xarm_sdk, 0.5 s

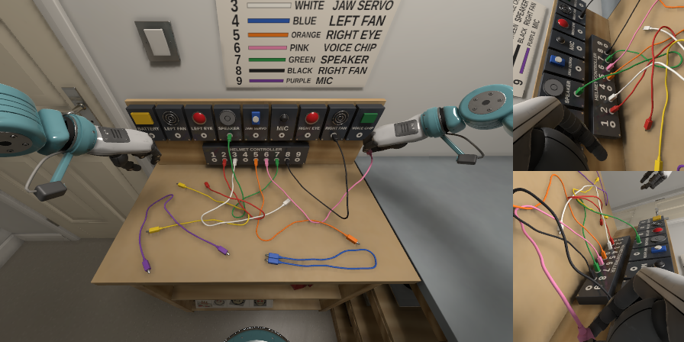R 587 -331 161, 52 -4 -85, 7 100 0, 0, tips 15 36 124, 16 56 126, 6 36 72. L 490 268 196, 34 24 -91, -58 81 0, 11, tips 15 -28 124, 15 -65 126, 7 -43 74. Base. Head 0 46. Camera 178 0 493, 70 0 -72, 0 -100 0
right.set_servo_cartesian([587.2, -331.4, 161.1, -179.8, 31.5, 176.2])
right.set_gripper_position(0)
right.move_thumb(14.6, 35.7, 123.6)
right.move_index(16.0, 55.9, 125.6)
right.move_middle(5.6, 35.8, 72.0)
left.set_servo_cartesian([489.9, 267.6, 196.0, -179.7, 24.8, -144.4])
left.set_gripper_position(97)
left.move_thumb(15.3, -28.2, 124.1)
left.move_index(15.4, -65.0, 125.6)
left.move_middle(6.5, -43.4, 74.2)
base.move(0.0, 0.0, 0.0)
head.move(0.0, 45.9)

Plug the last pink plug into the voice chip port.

right.set_servo_cartesian([601.4, -330.9, 165.2, -179.8, 31.5, 178.2])
right.move_thumb(18.3, 61.5, 112.5)
right.move_index(21.7, 28.3, 111.5)
right.move_middle(5.5, 35.6, 71.7)
left.set_gripper_position(96)
left.move_thumb(15.2, -28.7, 124.8)
left.move_index(15.0, -64.9, 125.7)
left.move_middle(6.5, -43.3, 74.2)
base.move(0.1, 0.0, 0.0)
head.move(0.1, 45.9)
